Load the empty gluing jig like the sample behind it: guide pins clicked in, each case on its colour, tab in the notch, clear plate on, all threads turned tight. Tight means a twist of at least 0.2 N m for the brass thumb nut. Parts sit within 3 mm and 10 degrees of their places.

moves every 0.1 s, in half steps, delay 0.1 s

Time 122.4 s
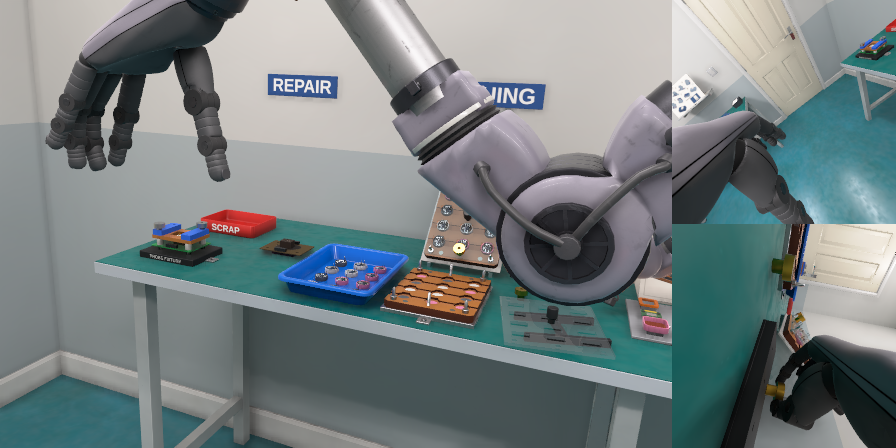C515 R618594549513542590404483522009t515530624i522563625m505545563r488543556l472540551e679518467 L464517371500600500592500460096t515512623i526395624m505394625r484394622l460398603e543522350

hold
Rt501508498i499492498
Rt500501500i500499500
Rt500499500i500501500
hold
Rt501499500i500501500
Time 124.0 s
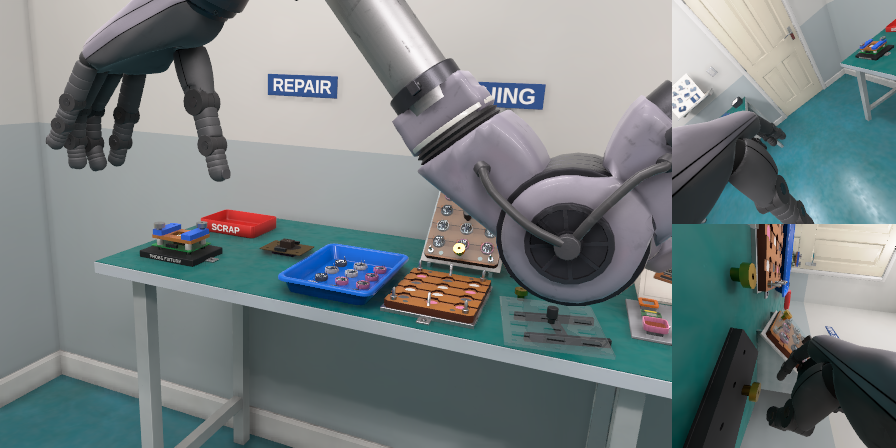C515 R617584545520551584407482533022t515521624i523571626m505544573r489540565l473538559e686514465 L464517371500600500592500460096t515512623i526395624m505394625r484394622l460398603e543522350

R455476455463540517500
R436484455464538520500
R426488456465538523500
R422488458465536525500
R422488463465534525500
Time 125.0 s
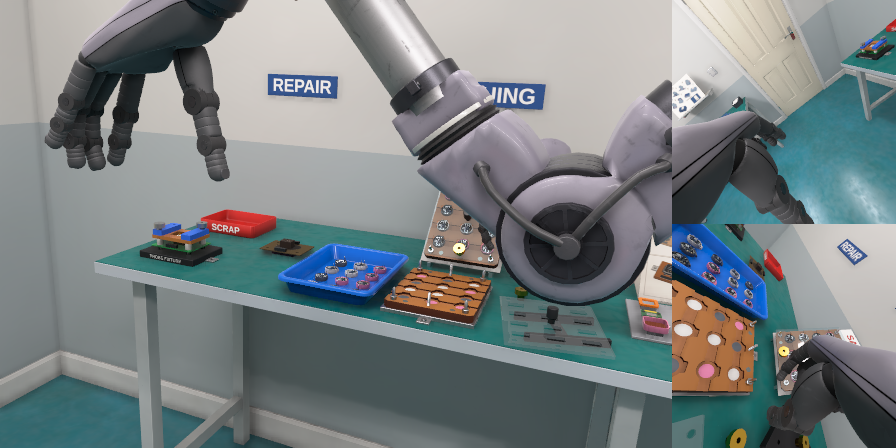C515 R583578526520596518446495584021t515521624i523571626m505543574r489540566l473538559e659532458 L463517370500600500592500460096t515512623i526395624m505394625r484394622l460398603e543522350

R427498530476494527500
R459500517485498517500
hold
hold
R502500501
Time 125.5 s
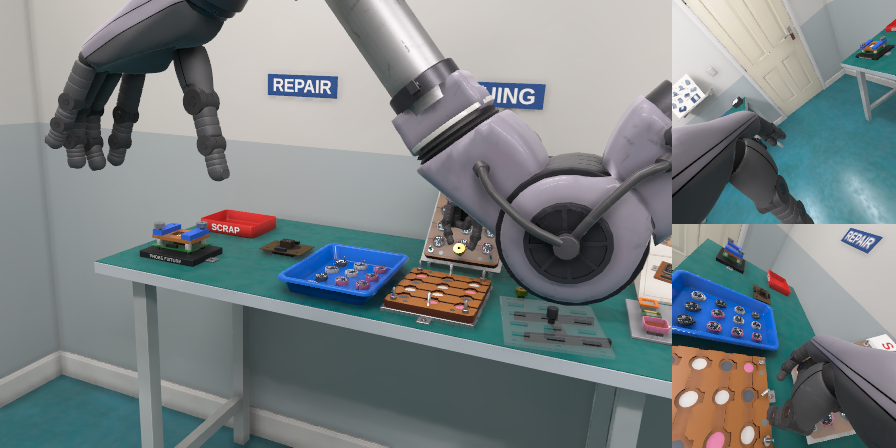C515 R567577531500600499444501583021t515521624i523571626m505543574r489540566l473538559e650530468 L463517371500600500592500460096t515512623i526395624m505394625r484394622l460398603e543522350

hold
hold
hold
B500499501
B500494509
R500500500 B501484525
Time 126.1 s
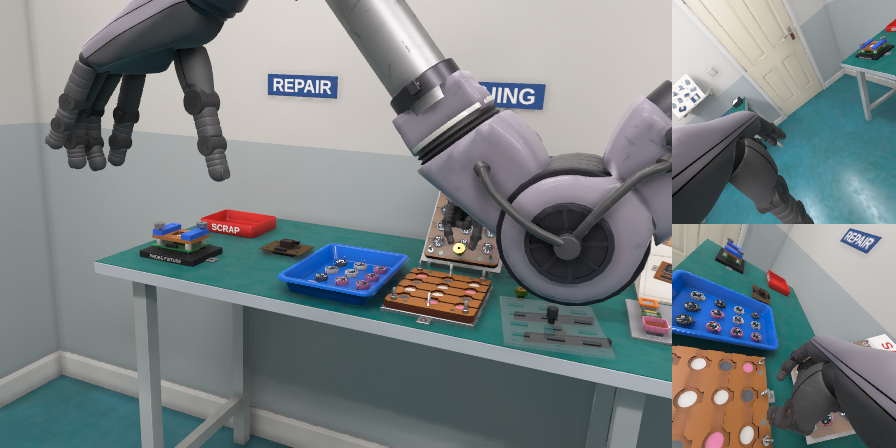C515 R567577532500600500444500583021t515521624i523571626m505543574r489540566l473538559e650529468 L464517370500600500592500460096t515512623i526395624m505394625r484394622l460398603e543522350

B502473542
B503463556
B503458565
B504455570
B504457567
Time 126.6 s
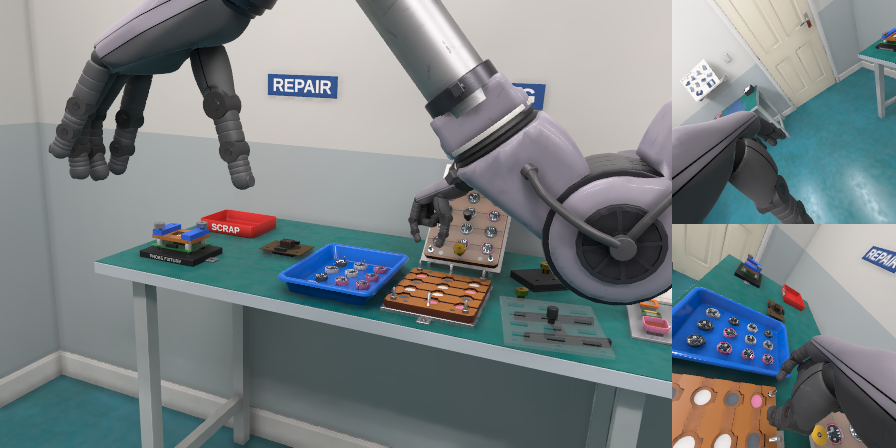C515 R547577535500600500432500573021t515521624i523571626m505543574r489540566l473538559e639530485 L470517360500600500597500475096t515512623i526395624m505394625r484394622l460398603e552522351

B503462558
B502470546
B501481530
hold
hold
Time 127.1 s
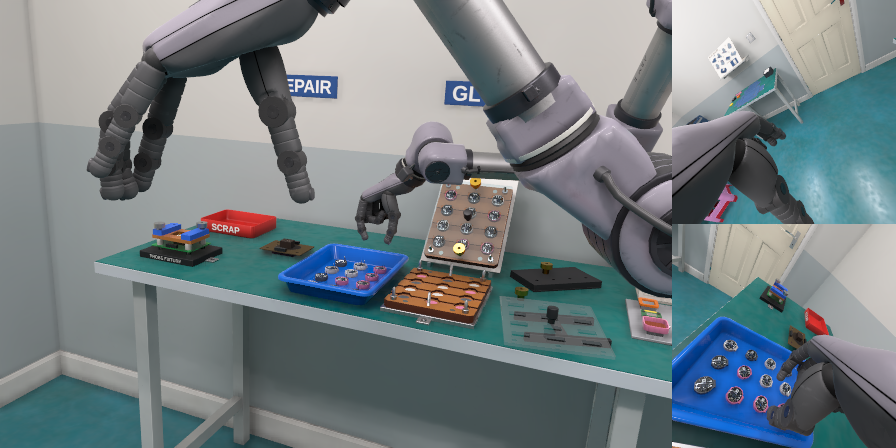C515 R522577535500600500419500559021t515521624i523571626m505543574r489540566l473538559e622530503 L480517349500600500600500494096t515512623i526395624m505394625r484394622l460398603e562522355

hold
hold
hold
hold
R498500499
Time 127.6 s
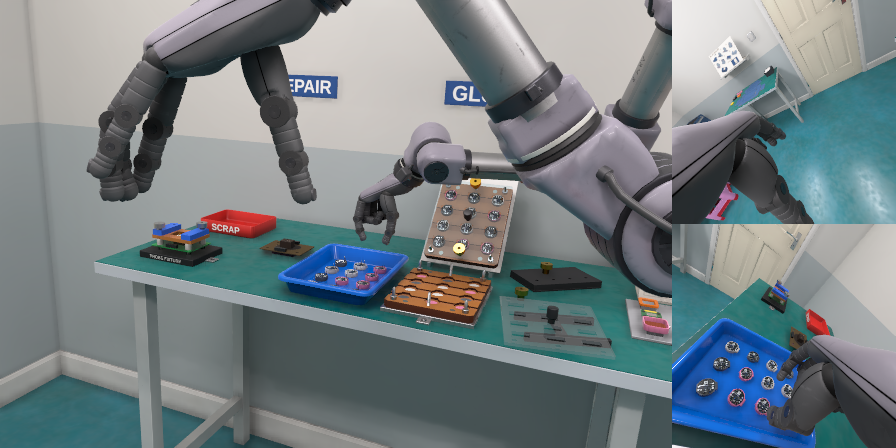C515 R522577535500600500419500559021t515521624i523571626m505543574r489540566l473538559e622530503 L480517348500600500600500494096t515512623i526395624m505394625r484394622l460398603e562522355

R485504502
R467510503
R443518504
R427522504
R417524505
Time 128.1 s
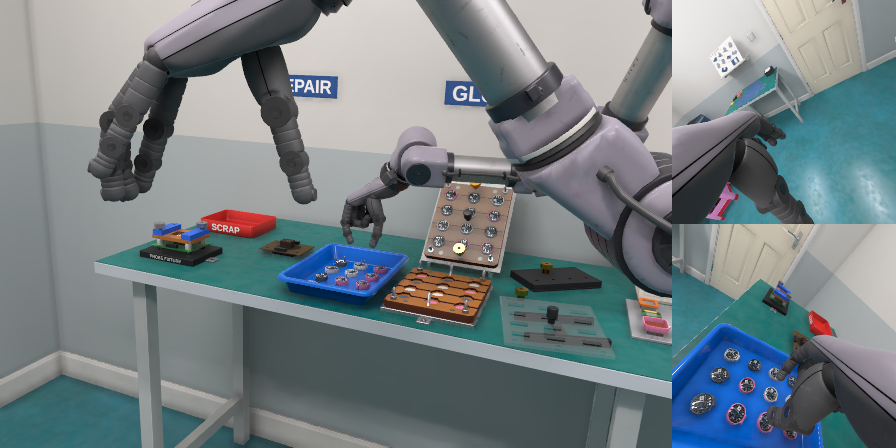C515 R514580535500600499419501559021t515521624i523571626m505543574r489540566l473538559e615531500 L480517348500600500600500494096t515512623i526395624m505394625r484394622l460398603e562522355

R414528505
R429530505
R451532503
R473532502502500501500
R487528501
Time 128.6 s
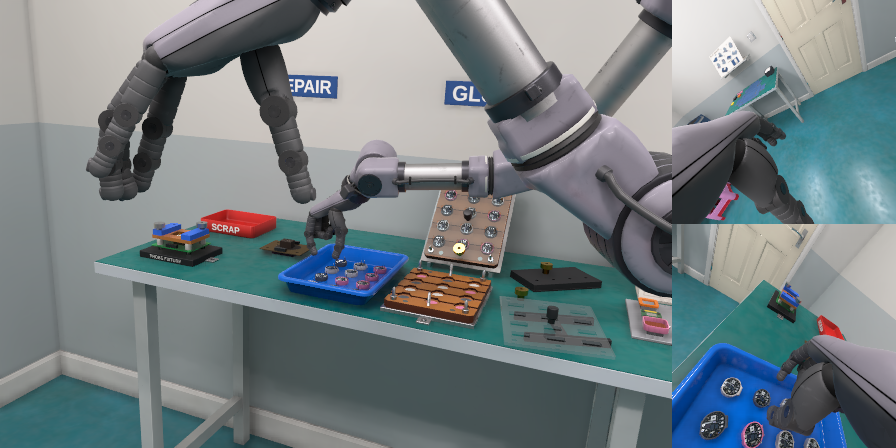C515 R496588536500600499419501559021t515521624i523571626m505543574r489540566l473538559e592529492 L480517348500600500600500494096t515512623i526395624m505394625r484394622l460398603e562522355

R496518500
hold
hold
hold
hold
R500516500
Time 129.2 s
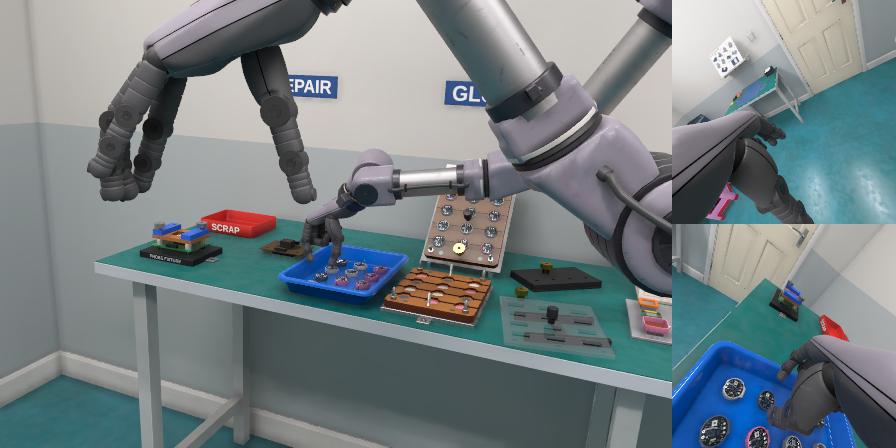C515 R495591536500600500419500559021t515521624i523571626m505543574r489540566l473538559e589528490 L480517348500600500600500494096t515512623i526395624m505394625r484394622l460398603e562522355

R501532498500502500500
R502540497
R501534498t500501500i500498500
R500522500t500505500i500495500
R500510500
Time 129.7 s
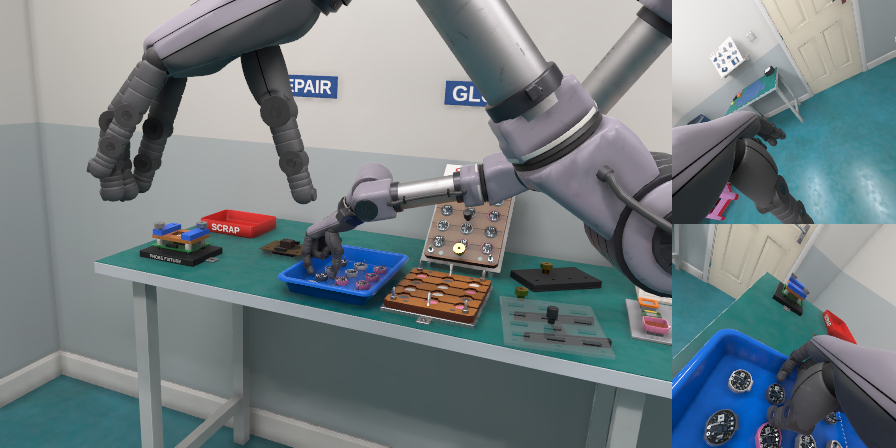C515 R496599536500600500419500559019t515522624i522569626m505543574r489540566l473538559e586528488 L480517348500600500600500494096t515512623i526395624m505394625r484394622l460398603e562522355

Ri500495500
Rt500504500i500495500
Ri500495500
Rt500502499i500497499
R500496500t500506499i499494498m500500498r500500499l500500499
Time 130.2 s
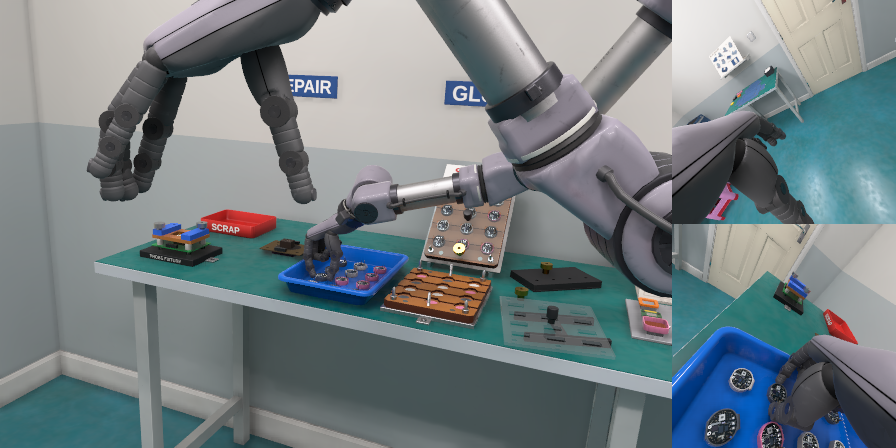C515 R495599536500600500419500559013t515526625i522565626m505543574r489540566l473538559e586528488 L480517348500600500600500494096t515512623i526395624m505394625r484394622l460398603e562522355

R500478500t501511497i499490496m500500497r500500497l500500497
R503458499m500500497
R521440492t502512497i499489497m500500497r500500497
R548436480m500500497r500500497l500500498
R577458468500498500500m500500497l500500498
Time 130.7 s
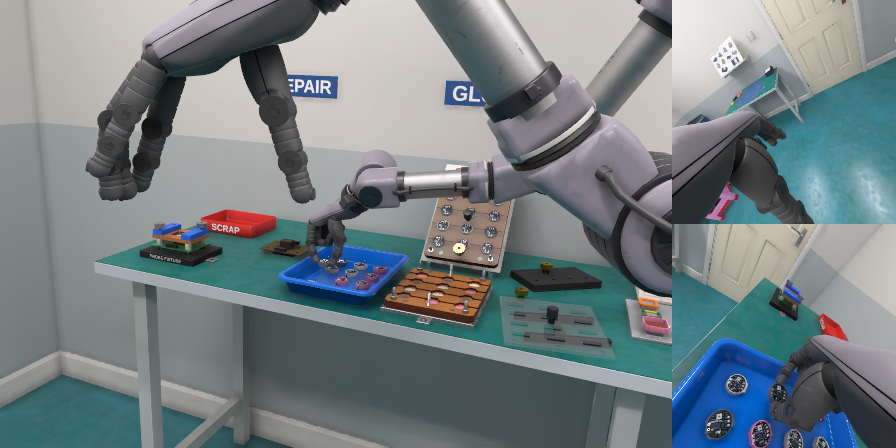C515 R498589535500600500420500559011t514527624i522564625m505543571r489540563l473538556e591530490 L480516348500600500600500494096t515512623i526395624m505394625r484394622l460398603e562522355

R598484457m500500497r500500497l500500498
R608500452m500500497r500501497l500501498
R611502451
R610502453m500500497r500501497l500501498
R609502455499498497500
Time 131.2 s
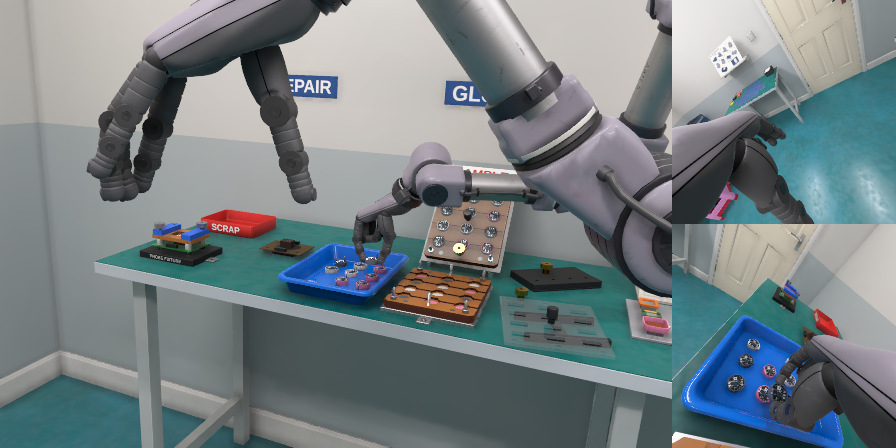C515 R523585524499600501419499559011t514527624i522564626m505543566r488541558l473538553e621535492 L480517348500600500600500494096t515512623i526395624m505394625r484394622l460398603e562522355

R610502453
R608502452m500501498r500501499l500501499
R608502452
R601504455
R591510460
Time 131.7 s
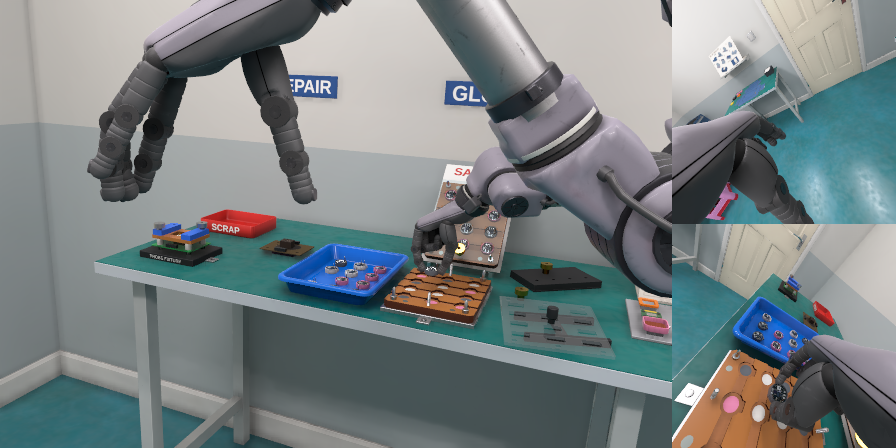C515 R551585511500600501419500558012t514527624i522564626m505544563r488542556l472540551e650531489 L480517348500600500600500494096t515512623i526395624m505394625r484394622l460398603e562522355

R575520467500498500500
R546530479
R521532489
R504522498
R502508501498500499500
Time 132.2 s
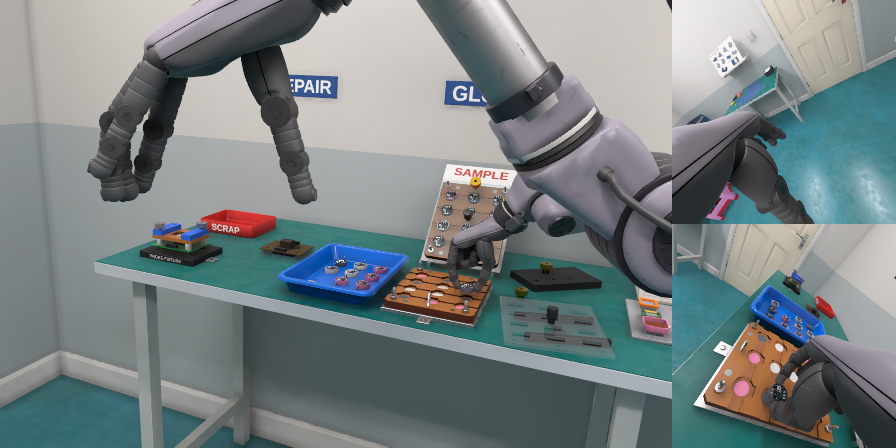C515 R565591505500600501418500557012t514527624i522564626m505544563r488543556l472540551e665527482 L480517348500600500600500494096t515512623i526395624m505394625r484394622l460398603e562522355

hold
Rt503511497l500501499
R498500499
hold
hold
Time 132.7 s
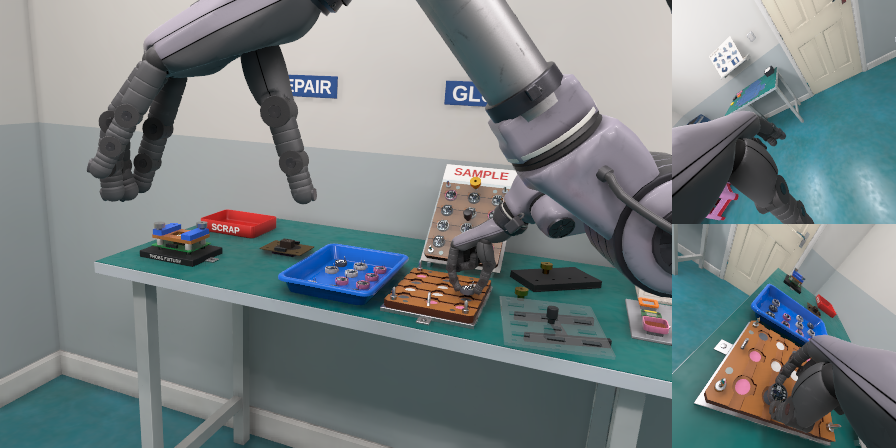C515 R565592505500600500418500557012t515527624i522564626m505544563r488543556l472540550e665527482 L480517348500600500600500494096t515512623i526395624m505394625r484394622l460398603e562522355

hold
R498506499
R498514499
R499516497
R501514498t502508498i499491497
R500508500t501503499i500497499
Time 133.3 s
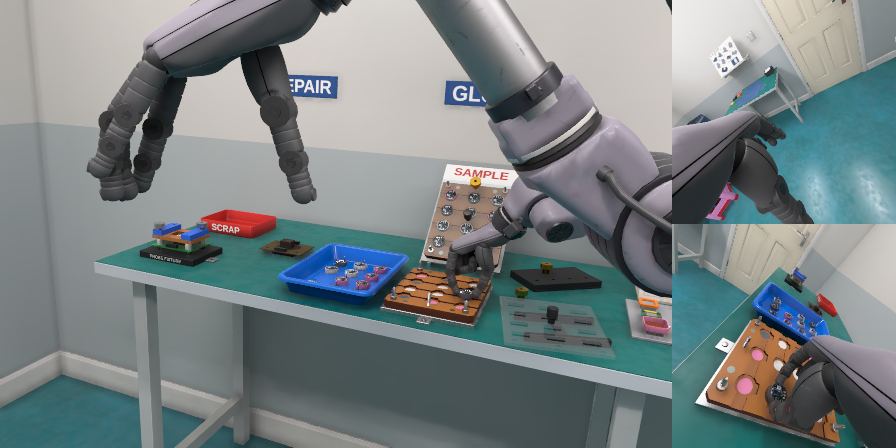C515 R565594505500600500418500557012t515527624i522564626m505544563r488543556l472541550e664528480 L480517348500600500600500494096t515512623i526395624m505394625r484394622l460398603e562522355

Rt500499500i500501500
hold
Ri500501500
Rt500499500i500501500
R500502500t500497500i500503500
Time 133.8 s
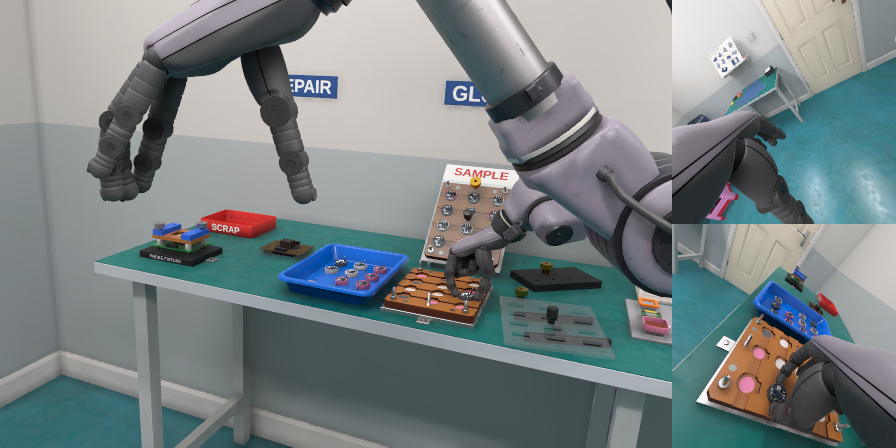C515 R565595505500600500418500557015t515526624i522566626m505544563r488543556l472541550e664528480 L480517348500600500600500494096t515512623i526395624m505394625r484394622l460398603e562522355

Rt500495500i501507500m500499503r500499503l500499502
Ri501508500m500500506r500498506l501498505
R500500500t500498500m500500506r500497507l501498506
R500494500i500505500m500500506r500499506l501498506
R500484500500502500500m500500505r500500504l500499504
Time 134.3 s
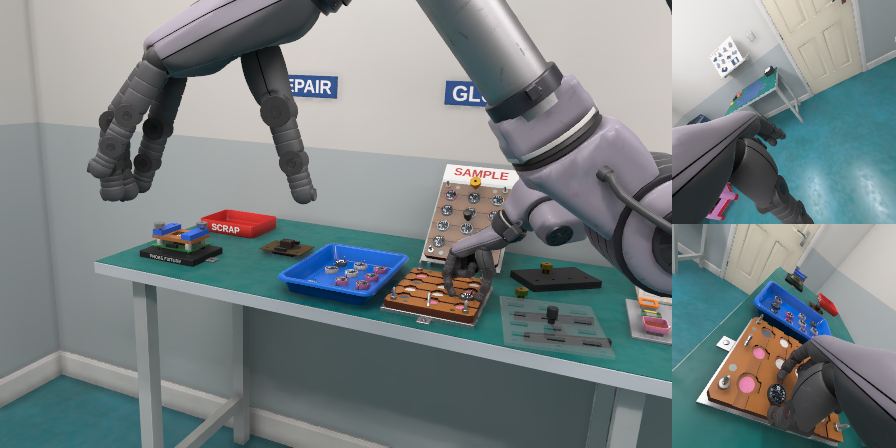C515 R565595505500600500418500557023t515521624i523573625m505544569r489540562l473538556e664528480 L480517348500600500600500494096t515512623i526395624m505394625r484394622l460398603e562522355

R499468502500504500500i500499500m500499504r500500503
R491458506500508500500i500497500m500500503l500500502
R464464524500512500500l500500501
R435472544500516500500i500498500
R415484557500518500500
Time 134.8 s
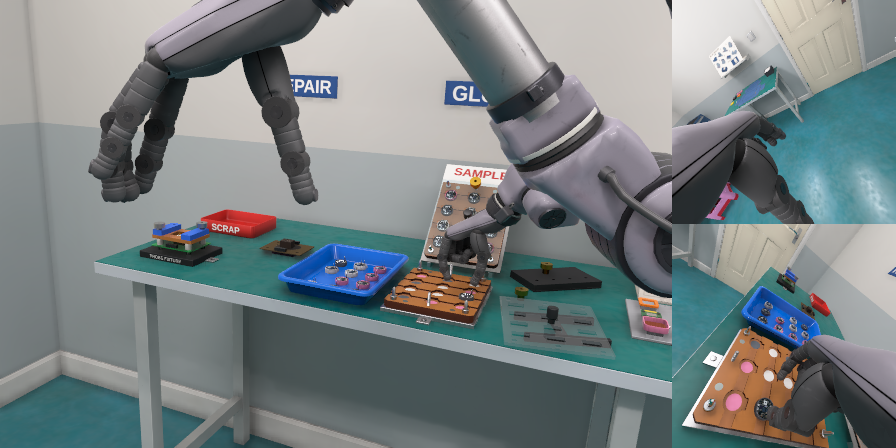C515 R560587508500600500422500563022t515521624i523572625m505544574r489540566l473537559e662528483 L481517348500600500600500494096t515512623i526395624m505394625r484394622l460398603e562522355

R409494563500518500500
R407498562500516500500
R407498562502516501500
R410500562502516501500
R410500562503516499500
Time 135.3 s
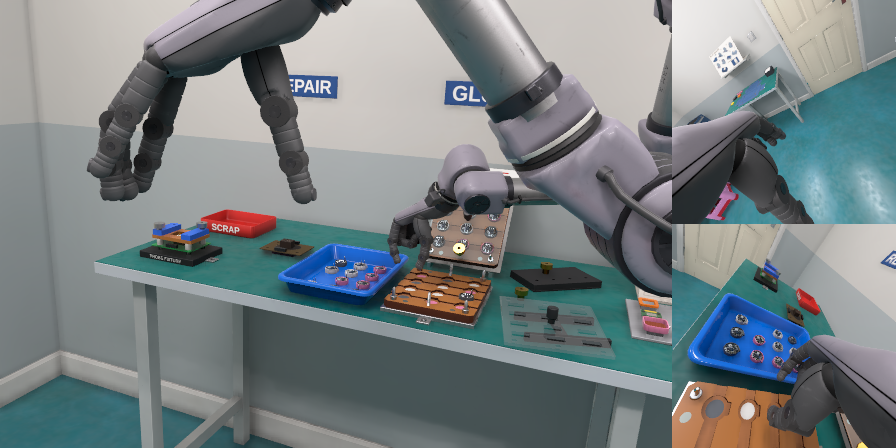C515 R534586526500600499434500575022t515521624i523571625m505544574r489540566l473538559e631534492 L480517348500600500600500494096t515512623i526395624m505394625r484394622l460398603e562522355

R410498562503516499500
R407498562500518500500
R407500562500518500500
R411502560502516501500
R422506553502514501500
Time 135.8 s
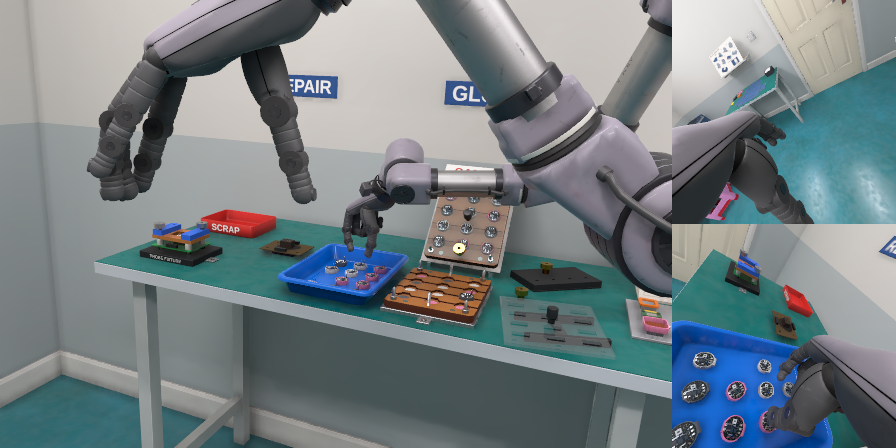C515 R513586541501600499445501583022t515521624i523571625m505544574r489540566l473538559e607533493 L480517348500600500600500494096t515512623i526395624m505394625r484394622l460398603e562522355

R436514542502512501500
R460524527502508501500
R479530511
R496524502
hold
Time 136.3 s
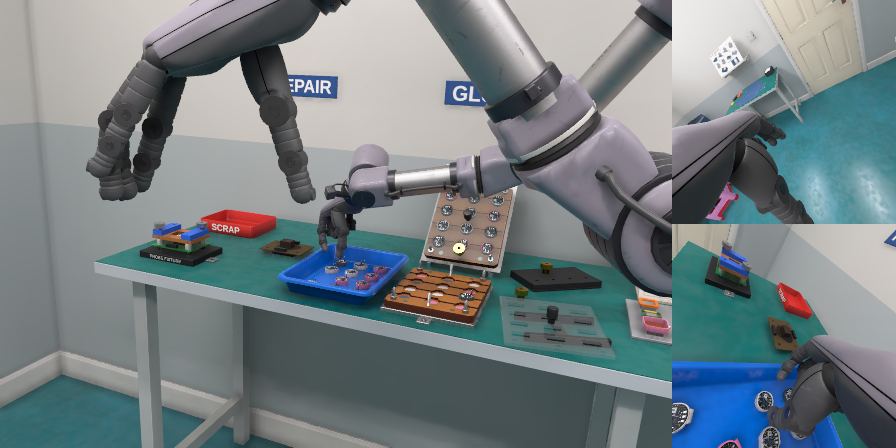C515 R501590549500600499451501587021t515521624i523571625m505544574r489540566l473538559e586526492 L480517348500600500600500494096t515512623i526395624m505394625r484394622l460398603e562522355

hold
hold
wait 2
R499516497500502500500
R500532496
R500538496500502500500
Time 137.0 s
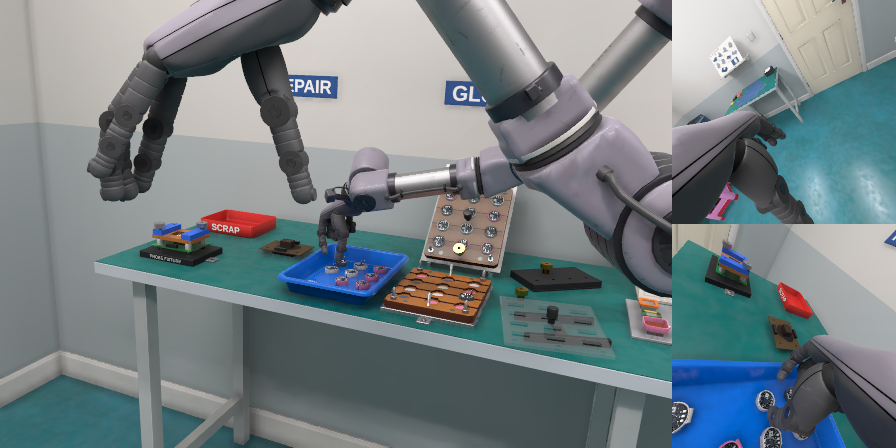C515 R501592549500600500452500588021t515521624i523571625m505544574r489540566l473538559e585526491 L480517348500600500600500494096t515512623i526395624m505394625r484394622l460398603e562522355

R501534498i500499500
R500520500t500504500i500496500
R500510500
Ri500496500
Rt500503500i500496500
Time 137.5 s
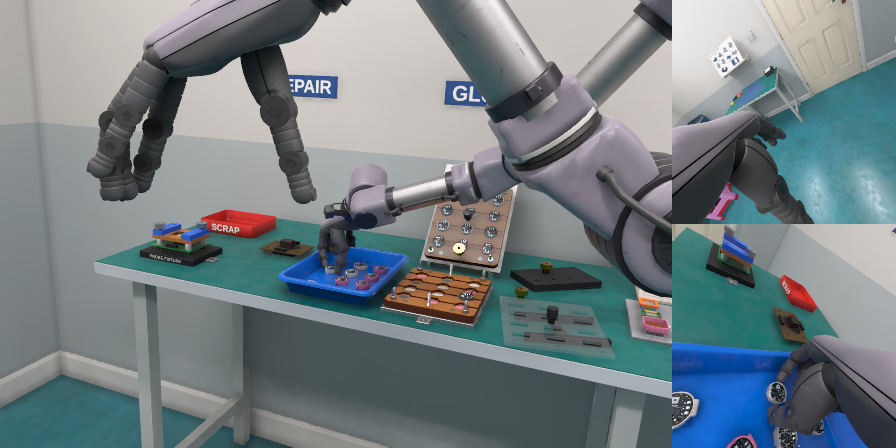C515 R501599548500600500452500588017t515524624i522568625m505544574r489540566l473537559e581525490 L480517348500600500600500494096t515512623i526395624m505394625r484394622l460398603e562522355

Rt500503500i500496500
Rt500503500i500496500
R502496501t501500500i500499500
R502480501500498500500t501504499i500495498m500500499r500500499l500500499
R504458500500496500500t501509498i499491497m500500497r500500497l500500497
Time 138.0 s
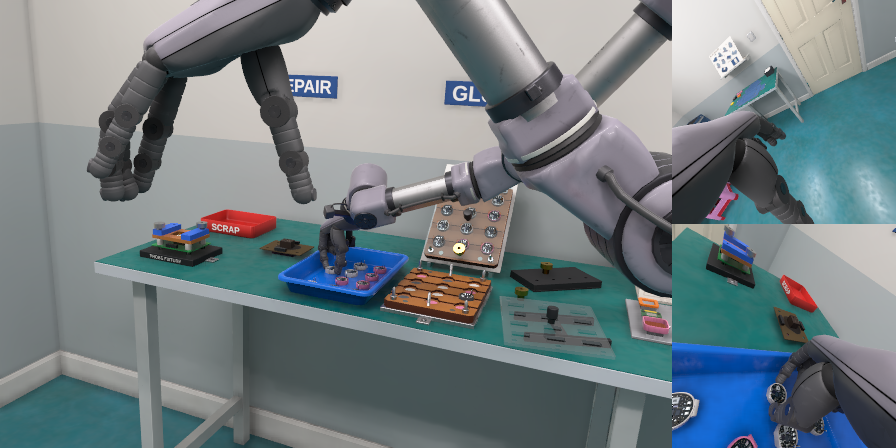C515 R501599548500600500452500588014t515526624i522565626m505544574r489540566l473538559e581525490 L480517348500600500600500494096t515512623i526395624m505394625r484394622l460398603e562522355

R522440495500490500500i499491497
R546436486500484500500t500511498i499491498m500500497r500500497
R580458474500480500500i499490497m500500497r500500497l500500498
R603484468498480499500t502511498m500500497l500500498
R615500463498480499500i499489497m500500497r500500497l500500498
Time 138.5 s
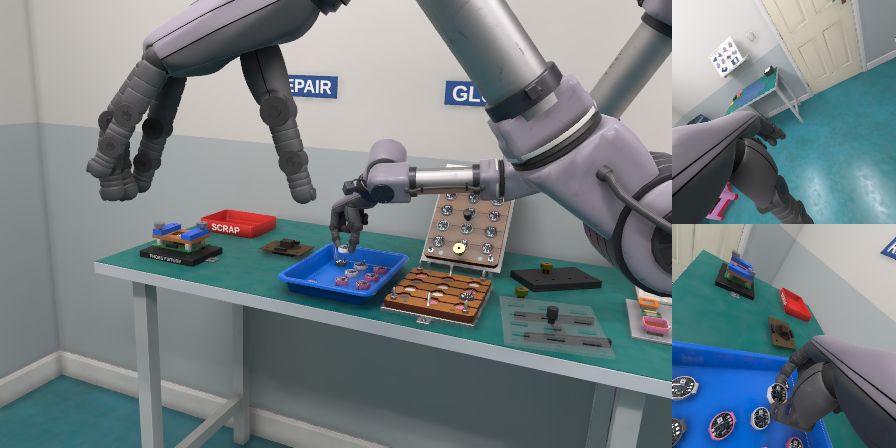C515 R510586545499600501444499583012t514527624i522564625m505544570r489540562l473538556e600531495 L480517348500600500600500494096t515512623i526395624m505394625r484394622l460398603e562522355

R614502465498482499500m500500497r500501497l500500498
R614502465498482499500
R611502466498482499500m500500497r500501498l500501498
R614502465498482499500
R614502465500482500500m500500497r500501498l500501498
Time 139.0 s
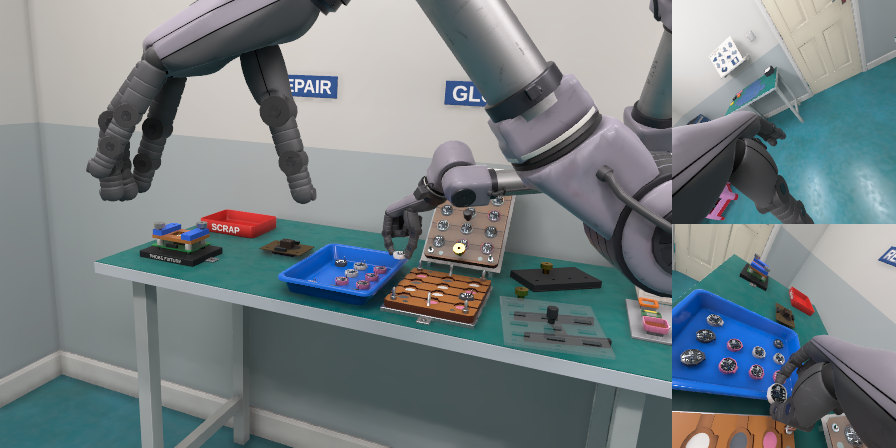C515 R539585536500600501431500572012t514527624i522564626m505544566r488541558l473538553e637528503 L480517348500600500600500494096t515512623i526395624m505394625r484394622l460398603e562522355

R613502467500482500500
R608504466498482499500
R593510471497484501500t503511497m500501499r500501499l500501499
R580518474497486501500
R550528484498492499500
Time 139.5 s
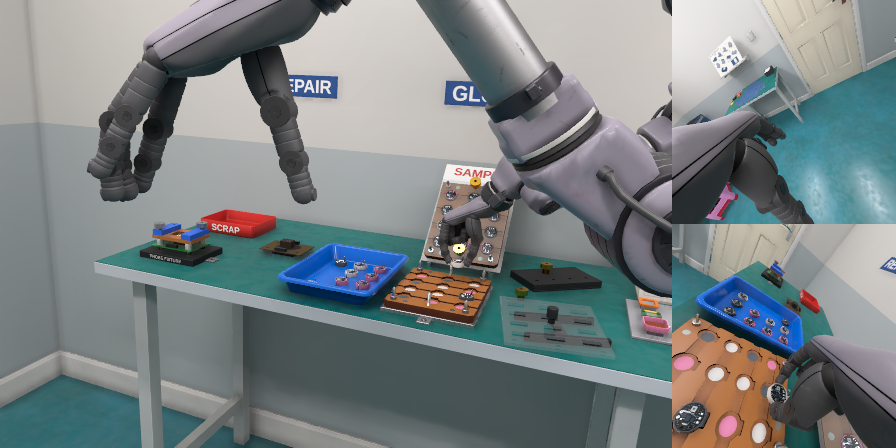C515 R567586527500600501420499560012t514527624i522564626m505544563r488542556l473539551e664510512 L480517348500600500600500494096t515512623i526395624m505394625r484394622l460398603e562522355

R523532493
R504522498
hold
R502502501
hold
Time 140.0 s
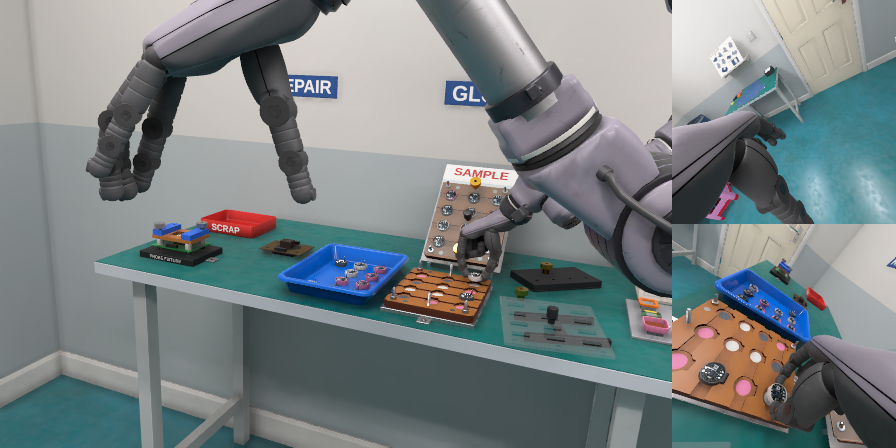C515 R573592525500600500418500558012t514527624i522564626m505545562r488543556l472540551e668509509 L480517348500600500600500494096t515512623i526395624m505394625r484394622l460398603e562522355

hold
hold
hold
R499506502500504500500
R497512501500508500500
R498516499
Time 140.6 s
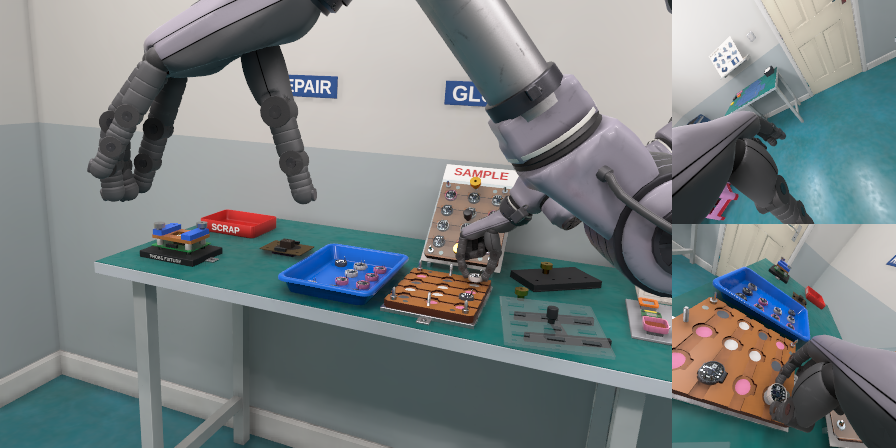C515 R573593525500600500420500560012t514527624i522564626m505545562r488543556l472540551e668511507 L480517348500600500600500494096t515512623i526395624m505394625r484394622l460398603e562522355

R498512499t502508498i499492497l500501500
R500508500t501503499i500497499l500501500
R500504500t500499500i500501500l500499500
R500502500l500499500
Ri500501500
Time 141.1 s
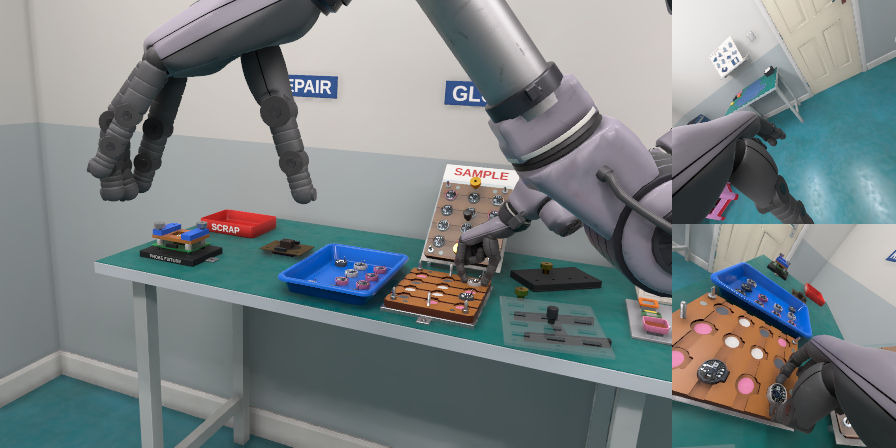C515 R573595525500600500420500560014t514526624i522565625m505545562r488543556l472540551e667513505 L480517348500600500600500494096t515512623i526395624m505394625r484394622l460398603e562522355

Rt500499500i500501500
Rt500497500i500504500
Rt501495500i501507500m500499503r500499503l500499502
Ri501508500m500499506r500499505l500499504
Rt501499500i501507500r500499506l500499506
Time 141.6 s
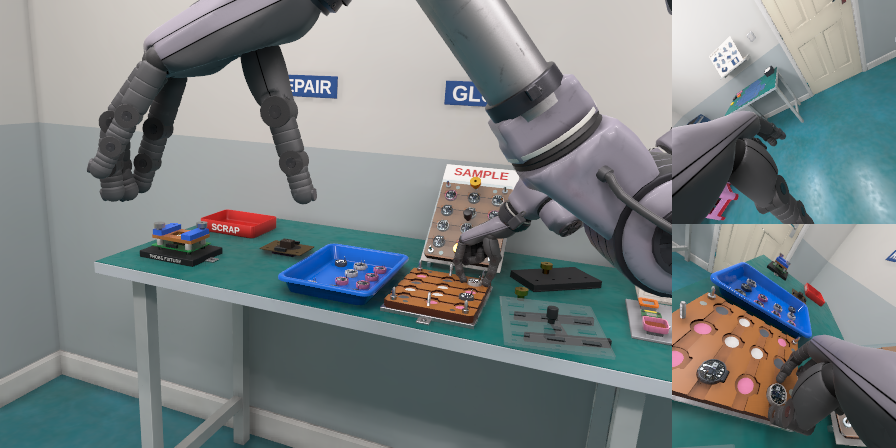C515 R573595525500600500420500560020t515522624i522569625m505544564r488542557l473539552e667513505 L480517348500600500600500494096t515512623i526395624m505394625r484394622l460398603e562522355

R500492500m500500506r500499506l500500506
R500484500m500500506r500499505l500499505
R497468501i500499500m500500505r500499504
R490460505i500497500
R464464520500498500500
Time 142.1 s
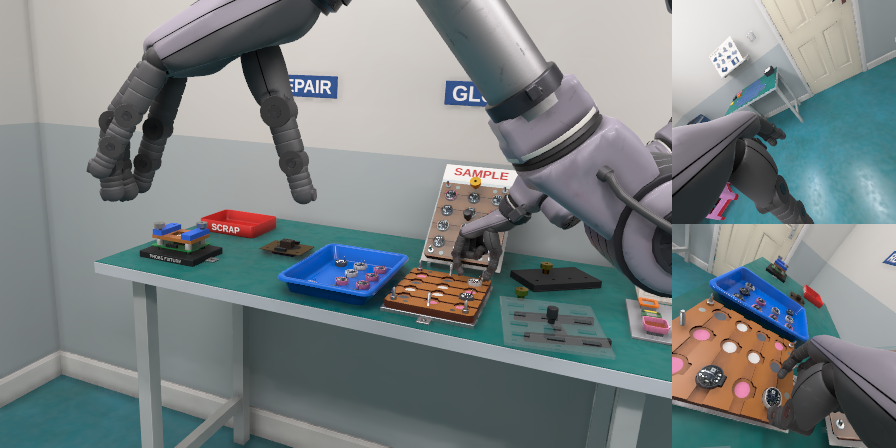C515 R573590525500600500420500560022t515522624i523574625m505544573r489540565l473537559e668510508 L480517348500600500600500494096t515512623i526395624m505394625r484394622l460398603e562522355

R433472536500496500500m500500501
R409484547500496500500
R405494549500496500500
R405500549
R405500549502498501500
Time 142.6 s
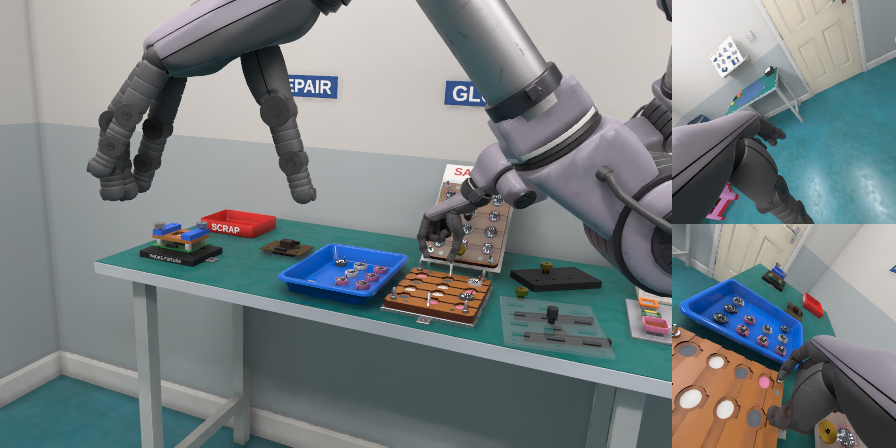C515 R554586536500600500418500558021t515522624i523572625m505544574r489540566l473537559e654513515 L480517348500600500600500494096t515512623i526395624m505394625r484394622l460398603e562522355

R404498548502496501500
R405498549
R404498551500498500500
R404500551502496501500
R404500551502496501500
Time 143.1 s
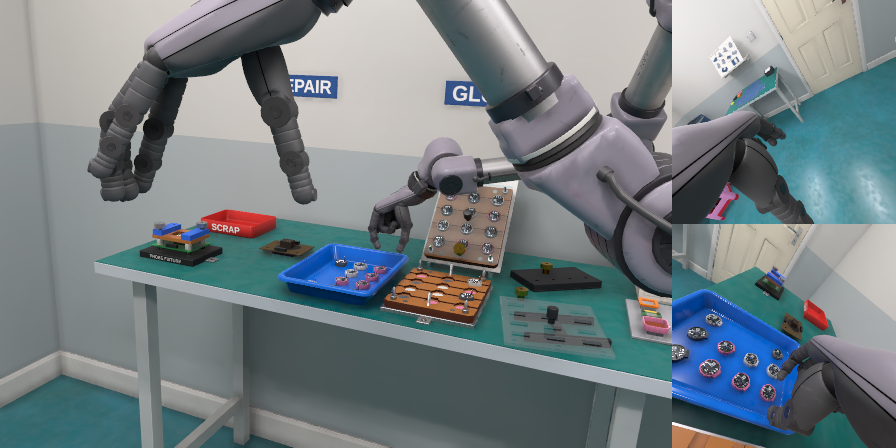C515 R529586549500600499417501556021t515522624i523572625m505544574r489540566l473537559e629523512 L480517348500600500600500494096t515512623i526395624m505394625r484394622l460398603e562522355

R408502549
R416506544502498501500
R433512536
R460522522
R482530510
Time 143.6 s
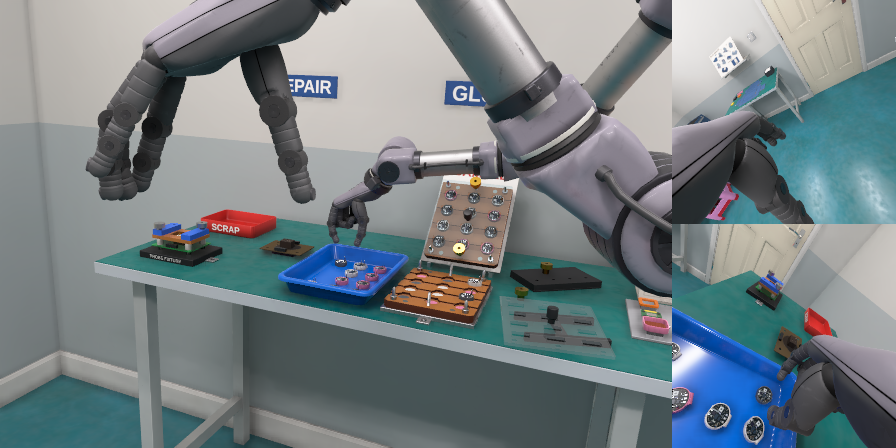C515 R508587560500600499416500554021t515522624i523572625m505544574r489540566l473537559e599523507 L480516348500600500600500494096t515512623i526395624m505394625r484394622l460398603e562522355

R495522504
hold
hold
hold
R501502498
R500502500500498500500
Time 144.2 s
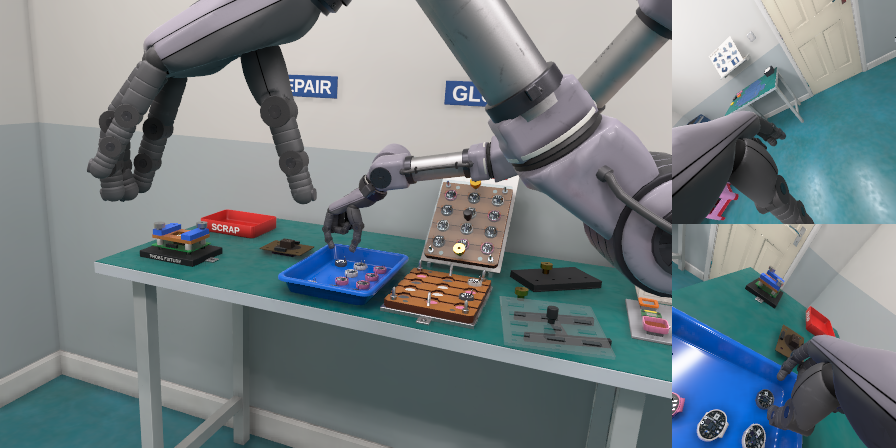C515 R506591561500600500416500554021t515522624i523572625m505544574r489540566l473537559e593522505 L480517348500600500600500494096t515512623i526395624m505394625r484394622l460398603e562522355

R500500500
R499498502500500500500
R500502500
R499518497500498500500
R498532496500494500500
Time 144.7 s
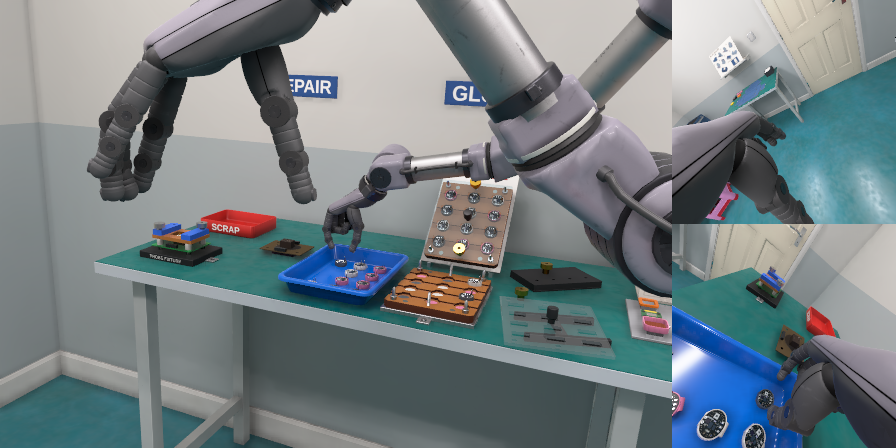C515 R506591561500600500415500553021t515522624i523572625m505544574r489540566l473537559e593522505 L480517348500600500600500494096t515512623i526395624m505394625r484394622l460398603e562522355

R499538497
R499532502t500501500i500499500
R500522500t500504500i500496500
R498510499
R500504500t500504500i500496500
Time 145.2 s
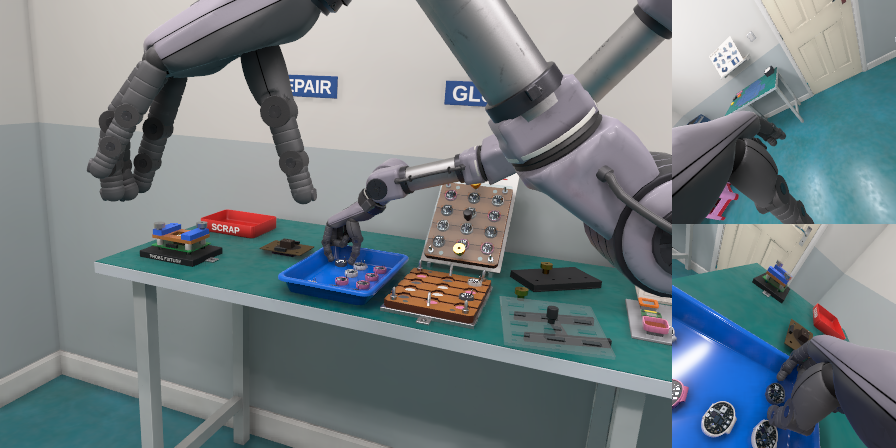C515 R506599560500600500414500551018t515524624i522569625m505544574r489540566l473537559e587521503 L480517348500600500600500494096t515512623i526395624m505394625r484394622l460398603e562522355

Rt500503500i500496500
Rt500503500i500496500
Rt500503500i500499500
R500496500i500497499
R500480500t501505499i500495499m500500497r500500497l500500498
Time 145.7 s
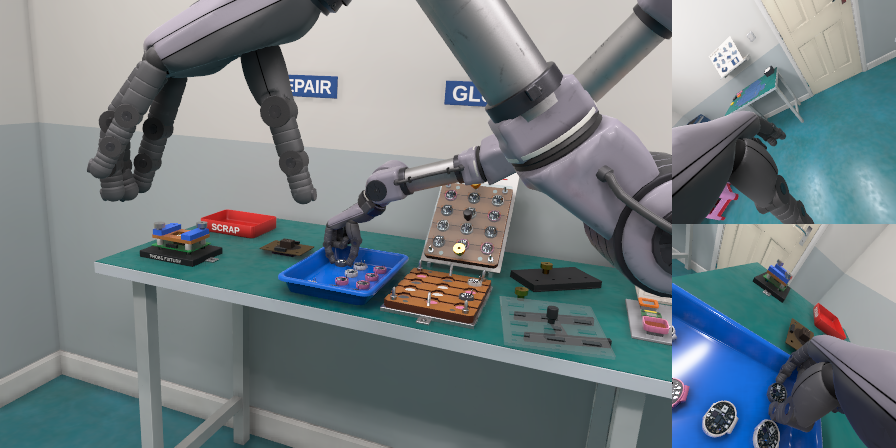C515 R506599561500600500414500551013t515526624i522566626m505544574r489540566l473537559e587521503 L480517348500600500600500494096t515512623i526395624m505394625r484394622l460398603e562522355

R503460499
R522440490500502500500t501507498i500493498m500500497r500500497l500500497
R544434478500504500500i499493498m500500497r500500497
R573458463498504499500t500508499i499492498m500500497l500500498
R591482448498504499500t501509498i499491498m500500497r500500497l500500498
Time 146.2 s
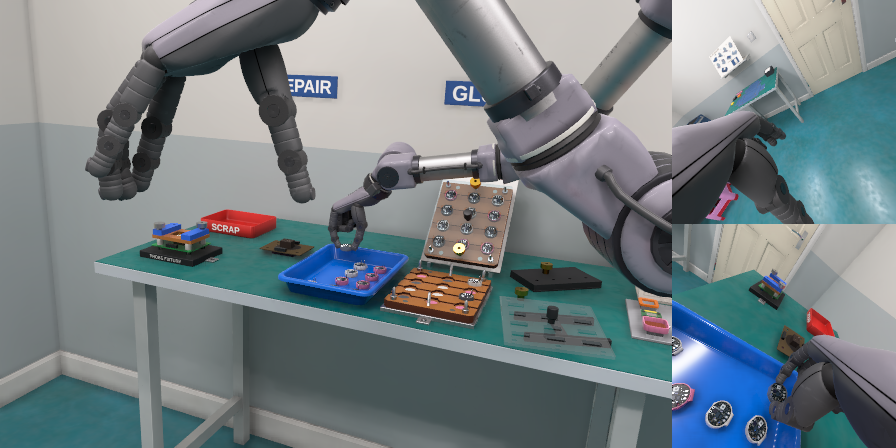C515 R510588559500600501415499552012t515527624i522565625m505544571r489540562l473537556e601524507 L480517348500600500600500494096t515512623i526395624m505394625r484394622l460398603e562522355

R600498442t501510498i499490497m500500497r500501497l500500498
R603502441498504499500t502511497i499489497m500500497l500500498
R603502444m500500497r500501497l500501498
R602502446497504501500m500500497r500501498l500501498
R603502444
